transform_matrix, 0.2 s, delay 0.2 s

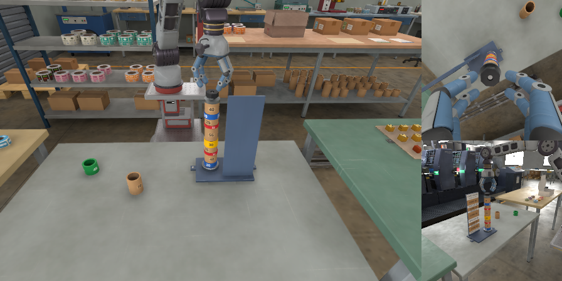R 896 217 1090, 0 0 -100, -50 -87 0, 48, tips 18 -32 147, 18 32 147, -18 32 147, -18 -32 147. Base. Camera 1618 167 1368, -82 6 -57, 5 100 2
matrix: 0.869 -0.496 0.004 0.896 -0.496 -0.869 -0.002 0.217 0.004 0.000 -1.000 1.090; gripper: 0.048; thumb: 0.018 -0.032 0.147; index: 0.018 0.032 0.147; middle: -0.018 0.032 0.147; ring: -0.018 -0.032 0.147
base: 0.000 0.000 0.000

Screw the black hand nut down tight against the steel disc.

matrix: 0.869 -0.496 0.003 0.829 -0.496 -0.869 -0.002 0.194 0.003 0.001 -1.000 1.136; gripper: 0.069; thumb: 0.018 -0.043 0.147; index: 0.018 0.043 0.146; middle: -0.018 0.043 0.147; ring: -0.018 -0.043 0.147
